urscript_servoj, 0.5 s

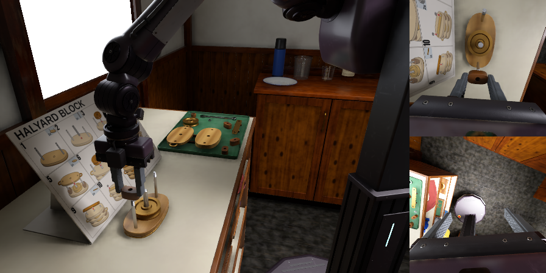R joints 137 34 -123 107 -76 35 156, 457 -165 1242, 0 0 -100, 0 -100 0, 110. L joints 59 134 -128 80 -31 30 20, -125 679 991, 0 0 -100, -42 -91 0, 41. Torso joints 878. Base. Camera -689 613 1371, 89 -16 -42, -18 -98 0
servoj([2.3917, 0.5983, -2.1451, 1.8730, -1.3209, 0.6081, 2.7275]) # right
rq_move(0) # right
servoj([1.0361, 2.3436, -2.2388, 1.3992, -0.5391, 0.5184, 0.3432]) # left
rq_move(161) # left
set_torso([0.878])
set_base([0.000, 0.000, 0.0000])

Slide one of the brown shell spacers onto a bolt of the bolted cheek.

servoj([2.3919, 0.5976, -2.1444, 1.8731, -1.3211, 0.6083, 2.7285]) # right
servoj([1.0778, 2.3265, -2.2736, 1.3802, -0.5351, 0.5017, 0.3662]) # left
rq_move(183) # left
set_base([0.000, 0.000, 0.0002])
